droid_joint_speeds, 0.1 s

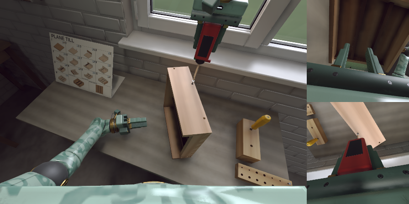R joints 103 32 -83 92 144 -127 125, 477 -150 464, 0 0 -100, 33 95 0, 42. L joints 20 10 -23 46 144 -90 -5, 412 44 102, 12 -99 1, -1 1 100, 38. Torso joints 438. Base. Head 0 55. Camera 108 0 704, 57 0 -82, 0 -100 0

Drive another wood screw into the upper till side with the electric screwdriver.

[-0.07, 0.02, 0.01, 0.04, -0.09, 0.05, -0.02, 0.71, 0.01, -0.01, 0.00, -0.02, 0.00, 0.00, 0.00, 0.65, 0.000, 0.000, 0.000, 0.00, 0.00, 0.00]
